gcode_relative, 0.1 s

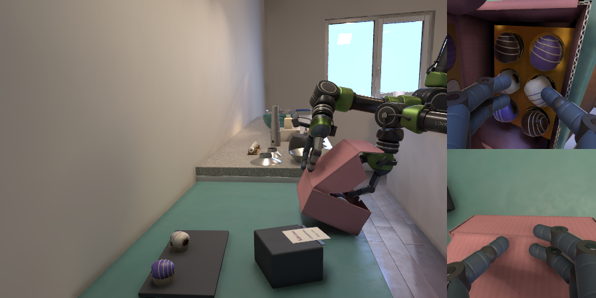R 574 0 158, 26 21 -94, 16 -97 -18, 25, tips 0 -23 145, 12 22 147, -12 15 145. L 466 -19 96, 74 2 -67, -67 -2 -74, 35, tips 0 32 148, 12 -20 147, -12 -20 146. Base. Camera 609 979 394, 22 -96 -18, -98 -21 -4

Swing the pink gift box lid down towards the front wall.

T1 G91 G1 X0.0 Y0.0 Z0.0 A0.0 B0.0 C0.0 S34.8
T1 M100 (middle) 0.0 1.0 0.1
T2 G91 G1 X0.0 Y0.0 Z0.0 A0.0 B0.0 C0.0 S43.4
T2 M100 (thumb) 0.0 -1.9 -0.6
